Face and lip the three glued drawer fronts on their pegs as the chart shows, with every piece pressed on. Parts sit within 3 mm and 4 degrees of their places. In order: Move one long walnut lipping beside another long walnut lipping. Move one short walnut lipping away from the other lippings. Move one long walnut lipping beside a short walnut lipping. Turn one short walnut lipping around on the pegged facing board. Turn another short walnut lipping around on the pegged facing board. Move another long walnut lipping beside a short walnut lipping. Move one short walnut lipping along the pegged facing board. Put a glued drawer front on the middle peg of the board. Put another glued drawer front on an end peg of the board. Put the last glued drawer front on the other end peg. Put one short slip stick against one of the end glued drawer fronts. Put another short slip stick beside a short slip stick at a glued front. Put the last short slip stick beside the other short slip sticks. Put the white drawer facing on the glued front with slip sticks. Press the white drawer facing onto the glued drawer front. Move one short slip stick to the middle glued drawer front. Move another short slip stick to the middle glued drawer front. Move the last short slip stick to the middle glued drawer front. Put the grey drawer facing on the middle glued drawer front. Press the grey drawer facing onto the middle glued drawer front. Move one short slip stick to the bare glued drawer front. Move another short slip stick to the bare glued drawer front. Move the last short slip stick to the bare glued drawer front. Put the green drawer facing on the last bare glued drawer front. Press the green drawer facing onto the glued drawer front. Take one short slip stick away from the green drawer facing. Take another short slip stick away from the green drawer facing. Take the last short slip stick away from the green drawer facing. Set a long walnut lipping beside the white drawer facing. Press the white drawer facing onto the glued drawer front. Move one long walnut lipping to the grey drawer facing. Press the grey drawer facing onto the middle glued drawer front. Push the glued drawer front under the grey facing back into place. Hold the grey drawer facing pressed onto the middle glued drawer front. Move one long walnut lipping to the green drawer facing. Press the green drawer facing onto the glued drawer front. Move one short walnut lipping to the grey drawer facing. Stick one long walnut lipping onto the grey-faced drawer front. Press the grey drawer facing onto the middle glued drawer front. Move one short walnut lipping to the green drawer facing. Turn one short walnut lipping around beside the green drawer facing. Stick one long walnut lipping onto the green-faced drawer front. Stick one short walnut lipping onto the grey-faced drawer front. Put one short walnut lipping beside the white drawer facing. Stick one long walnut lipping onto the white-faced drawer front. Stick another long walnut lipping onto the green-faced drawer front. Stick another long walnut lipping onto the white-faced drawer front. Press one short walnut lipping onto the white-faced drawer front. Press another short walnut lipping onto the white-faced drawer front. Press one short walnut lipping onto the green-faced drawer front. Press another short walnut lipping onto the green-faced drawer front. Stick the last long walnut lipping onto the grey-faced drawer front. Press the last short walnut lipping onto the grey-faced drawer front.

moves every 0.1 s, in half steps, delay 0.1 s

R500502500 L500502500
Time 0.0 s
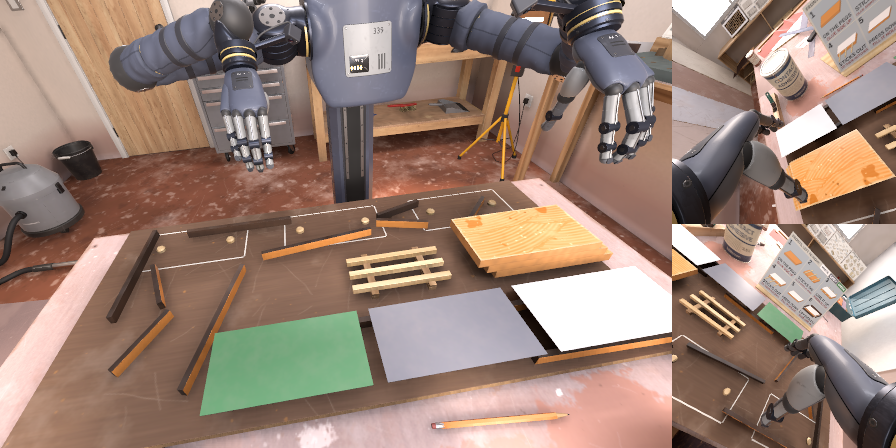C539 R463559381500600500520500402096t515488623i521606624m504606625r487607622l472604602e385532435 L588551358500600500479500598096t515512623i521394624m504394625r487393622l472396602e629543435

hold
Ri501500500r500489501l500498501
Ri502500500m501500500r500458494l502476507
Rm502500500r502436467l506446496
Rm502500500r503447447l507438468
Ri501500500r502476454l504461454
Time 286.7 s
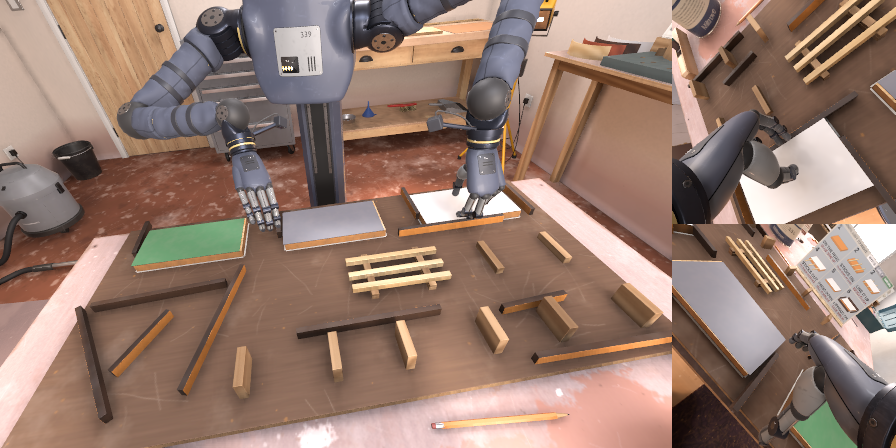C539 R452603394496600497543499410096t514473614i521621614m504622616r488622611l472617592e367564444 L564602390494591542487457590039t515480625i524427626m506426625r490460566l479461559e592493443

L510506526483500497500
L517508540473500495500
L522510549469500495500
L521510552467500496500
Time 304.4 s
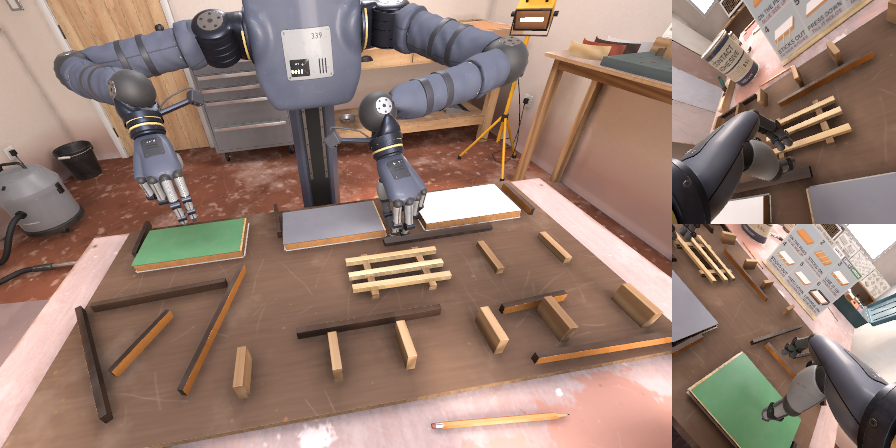C539 R415581372500600500541500409082t515498624i523593625m506596625r490540566l478539560e344533447 L525598369500600500466500594028t515474625i524432625m506431625r490460566l478461559e589540430

R404490467500528500500t500512500i500488500m500488500 L569520536500524500500i500496500
R398496465500530500500t500513500i500488500m500488500 L569524536500524500500e565486573
R409502469500528500500t500513500i500489500m500488500 L556530528498518501500
R430506474500522500500t500511500i500489500m500488500 L532534516500510500500
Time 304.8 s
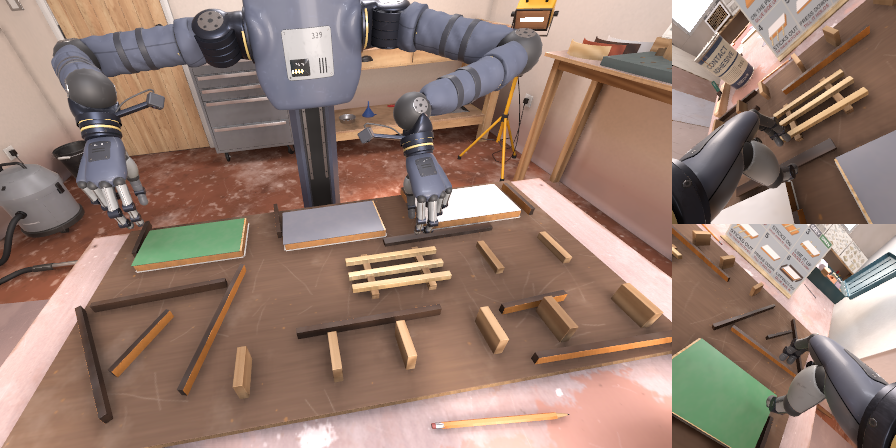C539 R396580365500600500523500403056t515511624i523581625m506583625r490540566l479539560e342529453 L538602376501600500481500598036t515479624i524428625m506428626r490460566l478461559e599539441

R454508483500514500500t500509500i500495500m500493500 L514530506500506500500
R478506491t500502500i500496500m500495500 L505520502
Rt500502500m500497500 L504508500
Ri500498500
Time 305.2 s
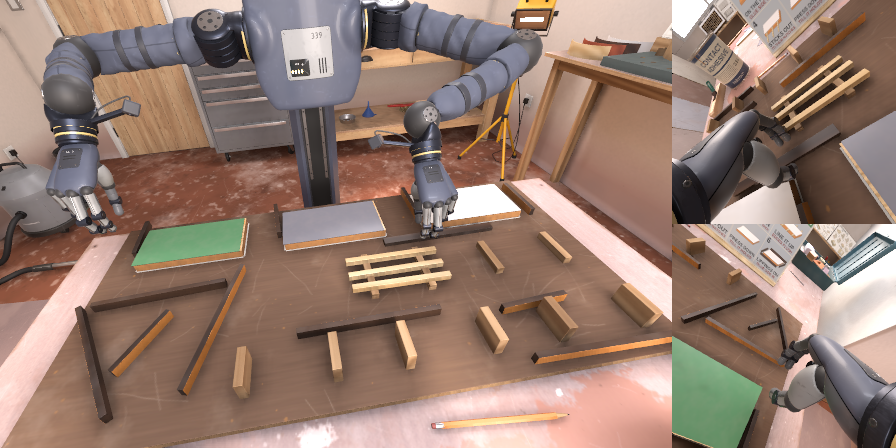C539 R388581362500600500515500401038t515520624i523573625m506573625r490540566l479539560e342527455 L541607377500600500485501599036t515479624i524428626m506428626r490460566l478461559e603540446

Rt500510498i500494499m500495498r500500498l500500498
Rt500502500i500499500m500499500r500500499l501500500
Ri500501500
R500502500m500502501r500500501l500500501
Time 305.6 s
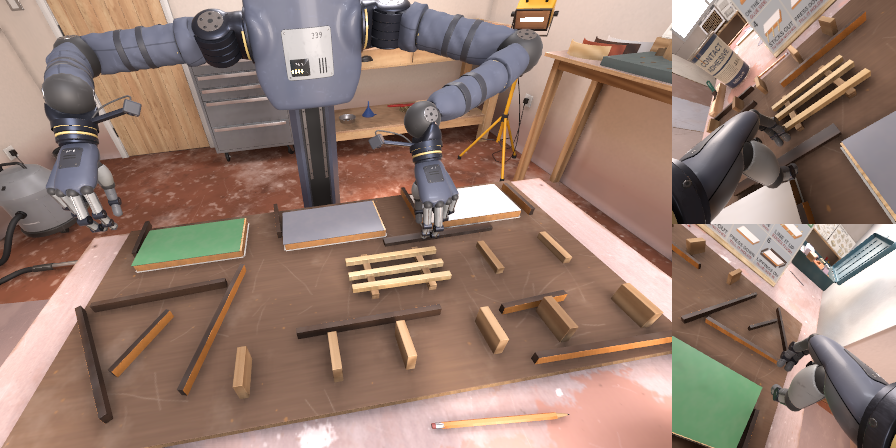C539 R388581362500600500515500401031t515524624i523570625m506570625r490540565l479539559e342527455 L541607377500600500485501599036t515479624i524428626m506428626r490460566l478461559e603540447

L500504500t500495500i500504500m500504500
L504516498t500493500i500505500m500505500
L505528497503500501500i500505500m500505500
L506530499t500495500i500506500m500506500
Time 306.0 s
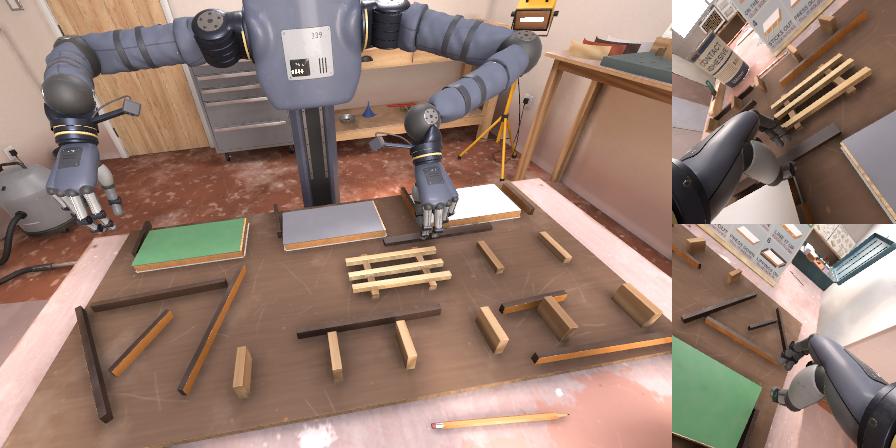C539 R388580362500600500515500401034t515522624i523571625m506571625r490540566l478539560e342527455 L541609377500600500485500599027t515474625i524432626m506432626r490460566l478461559e603541447

L503526501t500495500i500505500m500505500
L502516499i500506500m500506500
Lt500496500i500506500m500506500
Lt500494500i500506500m500506500
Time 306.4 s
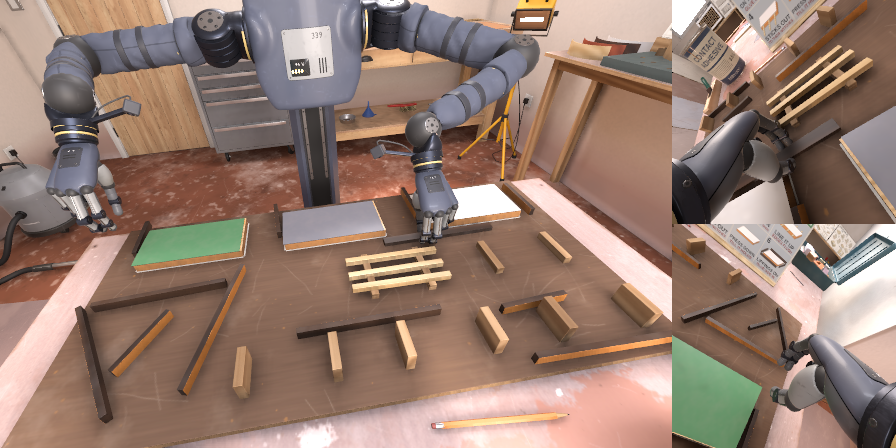C539 R388580363500600500515500401034t515522624i523571625m506571625r490540566l478539560e342527455 L542612377500600500485500599018t515470625i524438626m506438626r490460566l478461559e602543447

Lt501495499i500502499m500502499
Lt502484495i499506498m500506497r500499498l501500499
L501508502t503474489i498511495m499510494r500500497l501500497
Lt503470487i497513494m499513493
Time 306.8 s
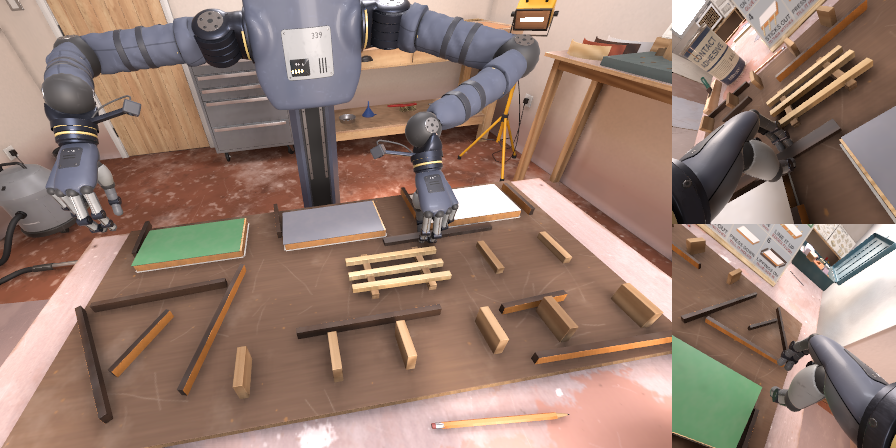C539 R388580363500600500515500401034t515522624i523571625m506571625r490540566l478539560e342527455 L542612377500600501485499599015t515469625i524439626m506439626r490460565l479461559e602543446

L500504500t503471488i497515494m499515493r500500497
L501492502r500500497l500500498
L501474502l500500498
L497456499r500500497l500500498
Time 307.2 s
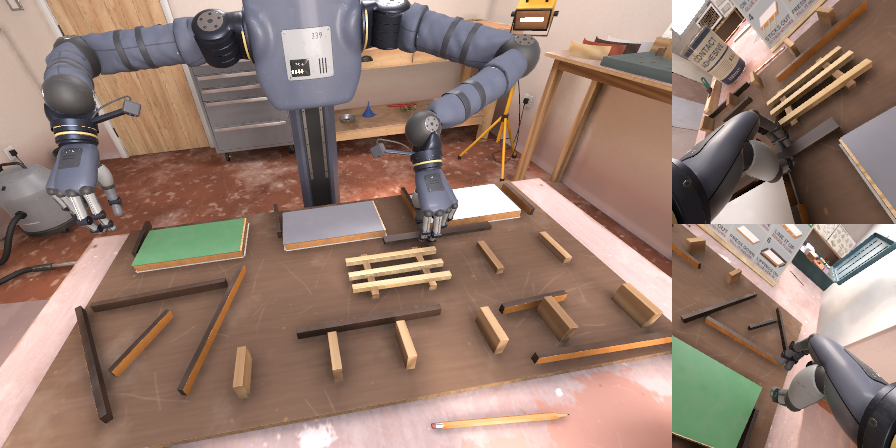C539 R388581362500600500515500401034t515522624i523571625m506571625r490540566l478539560e342527455 L542611377500600501485499599013t515468624i523440625m506440625r491460561l479460556e602543447

L487444495498500501500l500499498e500470491
L454448489496500500500r500499497l500499498e481476465
L421458483495500498500e459490440
L400466482495500498500r499499498l500499498e442500426
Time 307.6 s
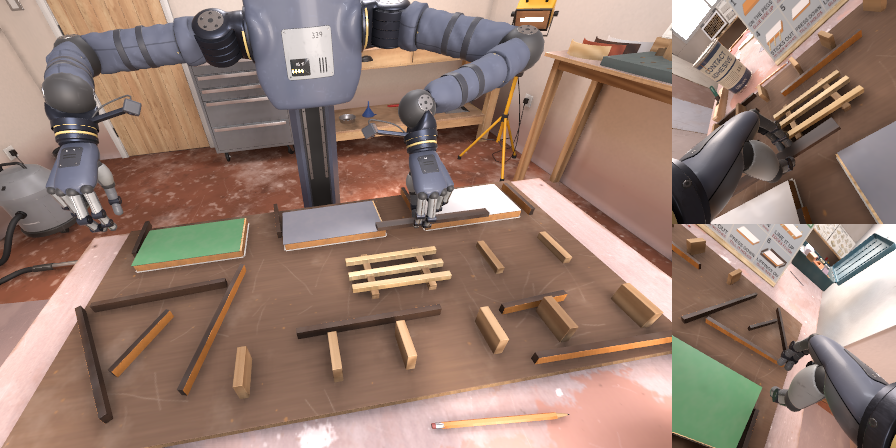C539 R388580363500600500515500401034t515522624i523571625m506571625r490540566l478539560e342527455 L535600375500600498485502599013t515468624i523440625m506440625r491460558l479460553e601538444

L395470480495500498500e432500424
L396474479495500498500e424496426
L396476477493500499500r500498499e418498431
L394480478493502499500e411498436
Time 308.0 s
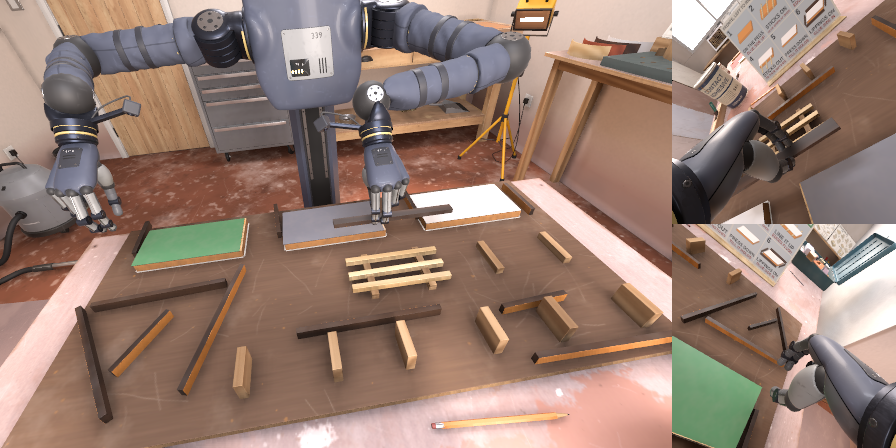C539 R388580362500600500515500401034t515522624i523571625m506571625r490540566l478539560e342527455 L512593371501600494485506599013t515468624i523440625m506440625r490459557l478459551e587538427

L392484479493502499500e406500444
L393486481493500499500e402496450
L393490481494500501500e399498458
L395494480494500501500e399502467
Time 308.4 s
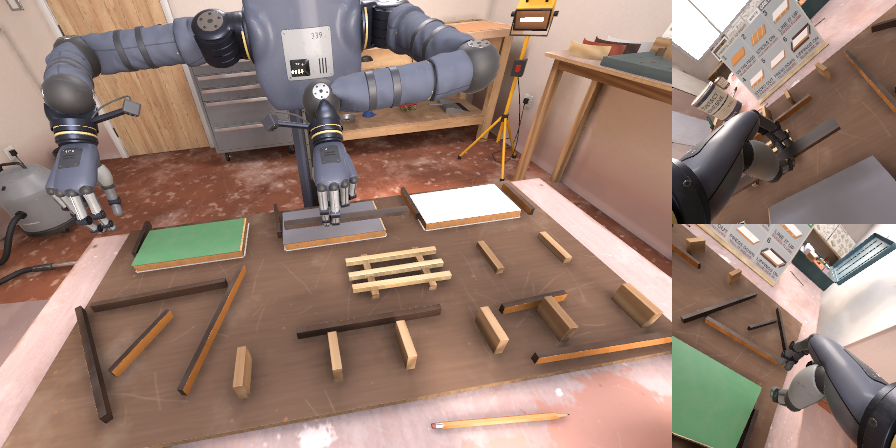C539 R388581362500600500515500401034t515522624i523571625m506571625r490540566l478539560e342528455 L485589365502599489485511598013t515468624i523440625m506440625r490457556l478459551e560539413

L399498480493500499500e401500475
L424502486488500499500
L454504491483502497500
L479504499479502499500
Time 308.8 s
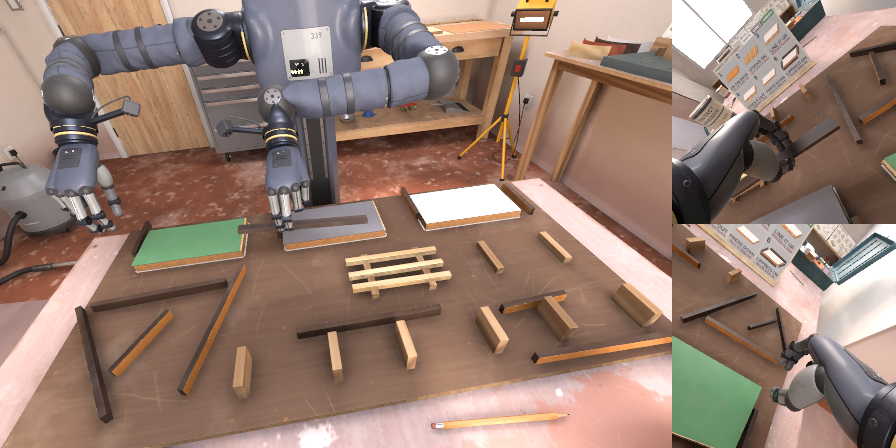C539 R387581362500600500515500401034t515522624i523571625m506571625r490540566l478539560e342527455 L469588362503598482486518597013t515468624i523440625m507440625r490457556l478459551e545539409

L496504502478500500500
L505508502479500497500
L508510498479500497500
L508510498479500499500
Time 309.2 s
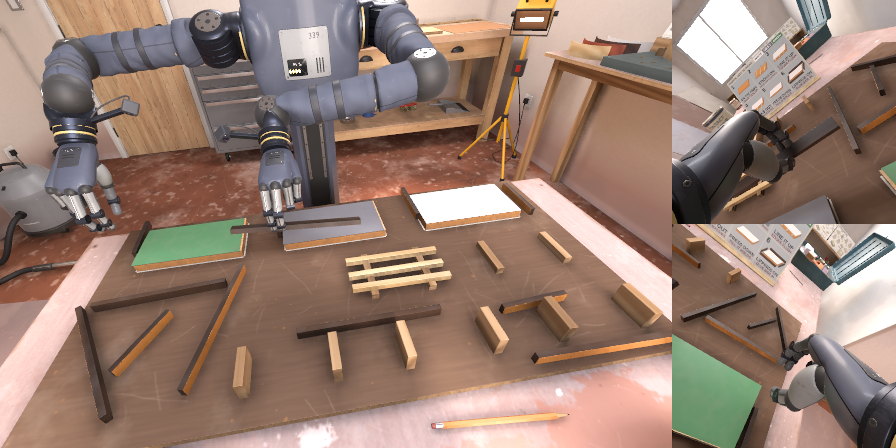C539 R387580363500600500515500401034t515522624i523571625m506571625r490540566l478539560e342528454 L467588362505593464487536592013t515468624i523440625m507440625r490457556l478459551e543541409

L507510501479500499500e486498498
L507508501479500497500
L506508499479500497500
L504510500479500497500
